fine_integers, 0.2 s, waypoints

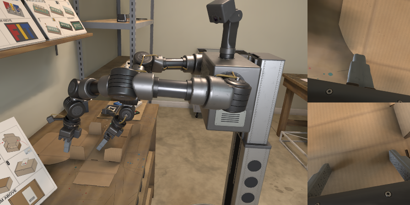R 600 39 838, 59 -1 -80, -2 -100 0, 110. L 720 182 871, 25 0 -97, -2 -100 0, 0. Base. Camera 290 1072 1437, 6 -94 -35, -100 -7 3
60015,3860,83810,29784,-299,9797,10953,71956,18238,87149,-31160,363,-3894,0,0,0,0

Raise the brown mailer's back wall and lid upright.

60089,3822,82215,29918,-324,9390,11000,71749,18267,86832,-31181,360,-3838,0,2,0,0
